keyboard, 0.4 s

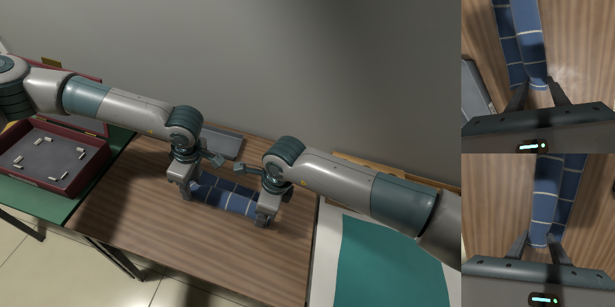R 132 626 283, 0 100 0, 34 0 94, 52. L -71 626 355, 0 100 1, -34 1 -94, 51. Base. Camera 639, 5 79 62, 100 -7 0

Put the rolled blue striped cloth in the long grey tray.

R> x4 L> x4
